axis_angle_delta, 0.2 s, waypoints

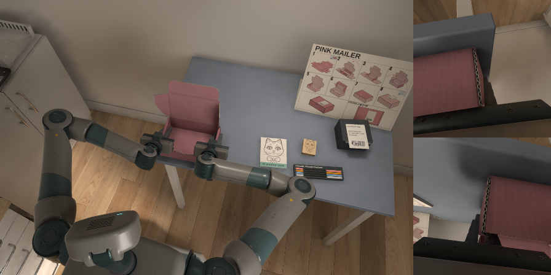R 658 -107 37, 83 1 -55, -2 100 -1, 15. L 649 115 28, 84 1 -54, 0 100 2, 9. Base. Camera -22 -260 1207, 49 15 -86, 24 -97 -3

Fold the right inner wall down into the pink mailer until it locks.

right position: 0.1 -0.1 0.1; rotation: -0.85 0.43 -0.30 1.7; gripper: 0.8
left position: 0.1 0.0 -0.2; rotation: 0.45 -0.89 0.06 3.4; gripper: 0.0
base: 0.0 0.0 0.0
